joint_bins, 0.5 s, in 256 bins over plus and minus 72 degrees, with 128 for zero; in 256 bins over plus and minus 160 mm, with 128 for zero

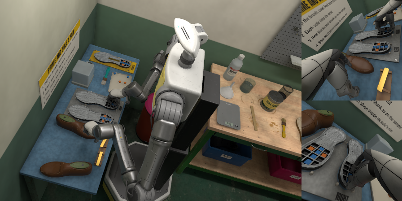R joints 5 39 -75 121 -23 -82 90, 351 -142 22, 0 0 -100, 99 -12 0, 3, tips 17 37 123, 19 65 124, 7 47 75, -10 44 67. L joints -3 44 -44 134 17 -63 20, 393 173 103, -1 0 -100, -77 64 1, 45, tips 12 -9 132, 16 -93 134, 7 -47 80, -11 -43 71. Torso joints 890. Base. Camera 231 931 1439, -6 -64 -76, -95 -18 24

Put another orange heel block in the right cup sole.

129 129 128 132 129 125 127 10 128 128 128 128 128 128 127 128 130 128 128 130 128 128 128 128 128 128 128 110 128 128 128 128 128 128 128 128 128 128 128 128 128 128 128 128
